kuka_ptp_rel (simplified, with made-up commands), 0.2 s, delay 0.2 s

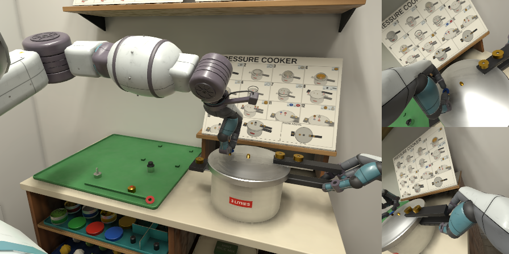R joints 98 61 -54 81 126 -58 9, 828 -326 109, -20 80 -57, 97 25 0, 11, tips 23 37 153, 23 80 154, 9 55 78. L joints 145 22 -99 103 70 -85 92, 767 -66 153, 0 0 -100, -98 -17 0, 5, tips 24 -40 134, 27 -74 136, 9 -55 81. Torso joints 292. Base. Camera 137 -352 455, 79 52 -32, 56 -83 1

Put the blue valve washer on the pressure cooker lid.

R: GRIP(0.0)
L: GRIP(0.0)
